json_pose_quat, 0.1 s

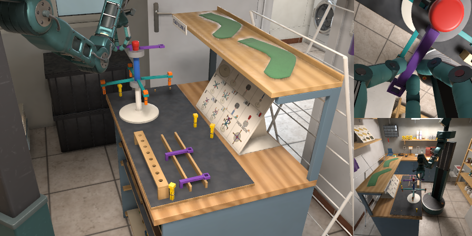R 607 128 340, 6 4 -100, -68 -73 -7, 13, tips 0 -18 153, 11 6 152, -12 7 152. Base. Camera -533 -722 834, 77 39 -51, 46 -89 1
{"arm": {"position": [0.607, 0.128, 0.340], "rotation": [0.029, -0.930, 0.366, -0.022], "gripper": 0.013, "thumb": [0.000, -0.018, 0.153], "index": [0.011, 0.006, 0.152], "middle": [-0.012, 0.007, 0.152]}, "base": [0.000, 0.000, 0.000]}

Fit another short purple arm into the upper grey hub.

{"arm": {"position": [0.607, 0.128, 0.339], "gripper": 0.000, "thumb": [0.000, -0.010, 0.150], "index": [0.009, 0.002, 0.150], "middle": [-0.012, 0.003, 0.150]}}
